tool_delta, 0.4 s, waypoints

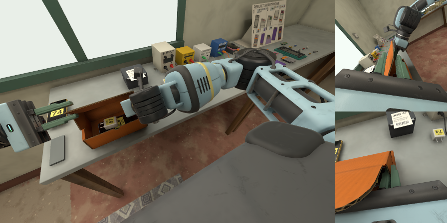R -119 337 331, -37 64 67, 87 -1 49, 3. L -258 246 210, 88 0 47, 34 69 -64, 24. Base. Camera 448, 0 77 64, 100 0 0

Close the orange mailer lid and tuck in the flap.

R499500502500499500502 L500500505500500500489 B500500500
